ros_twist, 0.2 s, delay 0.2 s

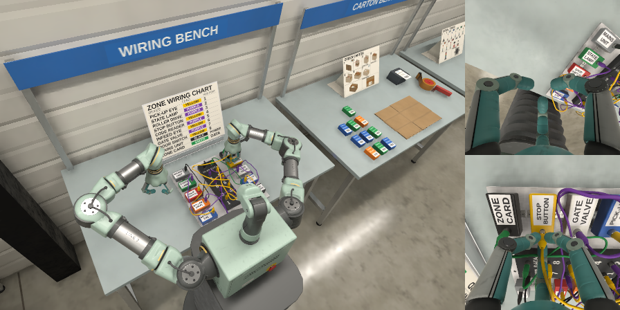R 541 -292 81, 0 0 -100, -88 48 0, 8, tips 0 -12 147, 9 6 147, -12 7 146. L 450 150 236, 0 0 -100, 86 -50 0, 30, tips 0 23 133, 20 -11 133, -20 -11 132. Base. Camera -242 334 1332, 49 -40 -77, -54 -84 9

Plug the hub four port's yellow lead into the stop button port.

right_twist: {linear: {x: 0.000, y: 0.004, z: -0.018}, angular: {x: 0.00, y: 0.00, z: 0.00}}
right_gripper: {position: 0.000}
right_thumb: {thumb_x: 0.000, thumb_y: 0.015, thumb_z: -0.011}
right_index: {index_x: -0.016, index_y: -0.010, index_z: -0.016}
right_middle: {middle_x: 0.018, middle_y: -0.008, middle_z: -0.015}
left_twist: {linear: {x: -0.001, y: 0.004, z: 0.001}, angular: {x: 0.00, y: 0.00, z: 0.00}}
left_gripper: {position: 0.030}
left_thumb: {thumb_x: 0.000, thumb_y: 0.000, thumb_z: 0.000}
left_index: {index_x: 0.000, index_y: 0.000, index_z: 0.000}
left_middle: {middle_x: 0.000, middle_y: 0.000, middle_z: 0.000}
cmd_vel: {linear: {x: 0.000, y: 0.000}, angular: {z: 0.00}}
